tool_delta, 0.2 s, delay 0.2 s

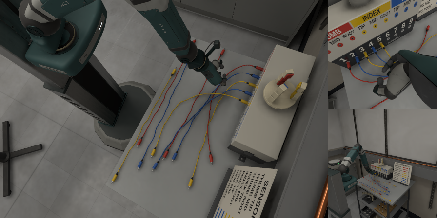R 134 843 430, 53 66 53, 23 49 -84, 10, tips 17 29 106, 18 64 108, 6 44 74. Base. Camera 945, -13 94 31, 99 13 0

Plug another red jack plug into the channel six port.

R492468525504485469501t500500500i500500500m500500500
